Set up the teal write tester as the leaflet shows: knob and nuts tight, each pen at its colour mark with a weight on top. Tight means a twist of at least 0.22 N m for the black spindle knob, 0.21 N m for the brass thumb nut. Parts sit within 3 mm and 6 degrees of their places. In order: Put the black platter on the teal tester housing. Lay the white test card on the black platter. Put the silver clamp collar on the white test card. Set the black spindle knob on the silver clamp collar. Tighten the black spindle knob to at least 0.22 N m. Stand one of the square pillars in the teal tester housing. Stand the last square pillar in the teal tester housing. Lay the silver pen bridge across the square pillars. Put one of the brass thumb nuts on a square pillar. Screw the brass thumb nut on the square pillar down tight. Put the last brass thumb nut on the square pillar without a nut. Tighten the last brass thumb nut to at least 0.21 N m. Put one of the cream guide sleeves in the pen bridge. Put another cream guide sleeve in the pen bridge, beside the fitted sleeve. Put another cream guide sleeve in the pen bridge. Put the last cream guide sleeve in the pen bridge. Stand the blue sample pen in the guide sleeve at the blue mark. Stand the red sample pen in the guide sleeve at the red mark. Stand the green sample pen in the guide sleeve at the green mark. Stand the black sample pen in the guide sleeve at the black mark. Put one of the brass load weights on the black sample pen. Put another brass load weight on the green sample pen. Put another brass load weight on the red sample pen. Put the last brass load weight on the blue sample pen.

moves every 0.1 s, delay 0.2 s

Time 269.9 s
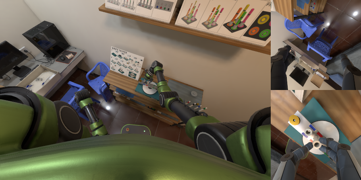C564 R533711378504600502589496545014t500485644i512516646m488515645e552634301 L391692318465582545487544411126t500575645i512426647m488426647e455653234

hold
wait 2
Rt500508498i500491497m500494498
hold
hold
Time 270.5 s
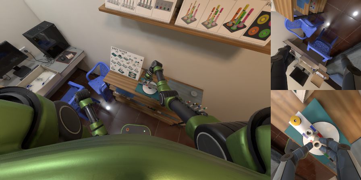C564 R533711378504600502589496545014t500485644i512516646m488515645e552634301 L391692318465582545487544411126t500575645i512426647m488426647e455653235

Rt500509497
hold
R500500498502500501500t500508497i500492498m500495499
R501501497506500502500
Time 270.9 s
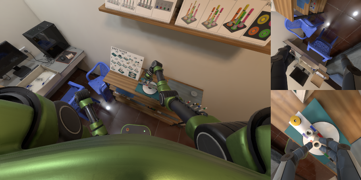C564 R533711378504600502589496545015t500484645i512516646m488515646e552634301 L391692318465582545487544411126t500575645i512426647m488426647e455653235

R502502495509500504500
R503502494511500505500t500507498i500493498
R504503495511500505500t500506498
R503504495511500505500m500495498
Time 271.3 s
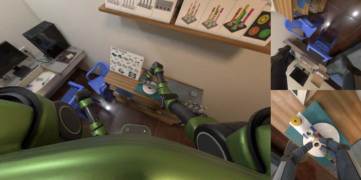C564 R533711377500600510589495545015t500484645i512516646m488516646e553639295 L391692318465582545487544411126t500575645i512426647m488426647e455653234

R503504496509500504500
R502505497506500503500t500506498i500494497m500496498
R501504497
R501503497i500494498
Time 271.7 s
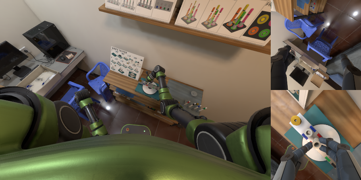C564 R533713377495598520589495544015t500484645i512516646m488516646e554643288 L391692318465582545487544411126t500575645i512426647m488426647e455653235

R501502496i500493498m500495499
R502501496t500508497m500494498
R501501497498500499500i500492497
R500502501493500496500
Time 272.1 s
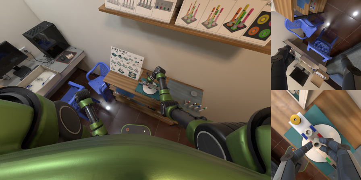C564 R534714376495598521589495544015t500484645i512516646m488516646e554644287 L391692318465582545487544411126t500575645i512426647m488426647e455653235

R498502504488500494500
R497502507485500492500
R497502506486500493500
hold
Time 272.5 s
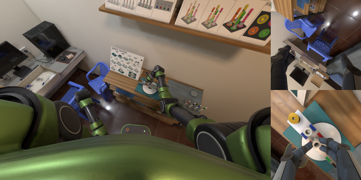C564 R534715377500599511589495545015t500484645i512516646m488516646e553639295 L391692318465582545487544411126t500575645i512426647m488426647e455653235

R499499500t500510496i500491497m500493497
R500498498499500499500
hold
Ri500490496
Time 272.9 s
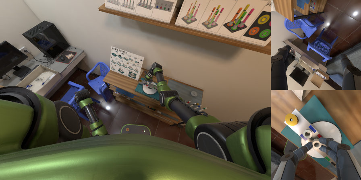C564 R533715377504600503589495545014t500484645i512516646m488515646e552634301 L391692318465582545487544411126t500575645i512426647m488426647e455653234

R500500499t500511496m500492497
R500504499i500489496
R500508499t500509497i500491497m500493498
R500508498500501500500t500503499i500497499m500497499
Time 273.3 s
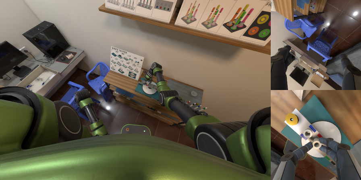C564 R533716378505600503589495545014t500484644i512516646m488515645e552634301 L391692318465582545487544411126t500575645i512426647m488426647e455653235

Rt500499500i500501500m500501500
Rt500498500i500502500m500502500
Rt500497500i500503500m500503500
Rt500496500i500504500m500504500
